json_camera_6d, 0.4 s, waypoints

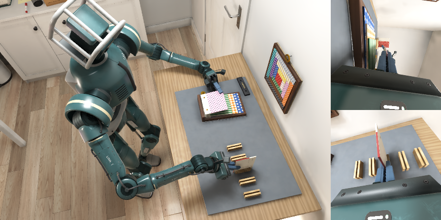R 317 251 1201, 86 14 48, 19 80 -57, 3. L 294 -95 1436, 34 72 -60, -27 -54 -80, 3. Base. Camera 1237, -11 -56 -82
{"right": {"position": [0.317, 0.251, 1.201], "rotation": [0.466, -0.588, -0.662, 0.188, 0.796, -0.575], "gripper": 0.003}, "left": {"position": [0.294, -0.095, 1.436], "rotation": [0.902, -0.432, -0.009, -0.265, -0.538, -0.800], "gripper": 0.003}, "base": [0.000, 0.000, 0.000]}

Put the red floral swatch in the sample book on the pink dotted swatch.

{"right": {"position": [0.315, 0.244, 1.192], "rotation": [0.472, -0.590, -0.655, 0.197, 0.795, -0.574], "gripper": 0.000}, "left": {"position": [0.294, -0.093, 1.438], "rotation": [0.908, -0.418, 0.000, -0.231, -0.501, -0.834], "gripper": 0.030}, "base": [0.000, 0.000, -0.001]}
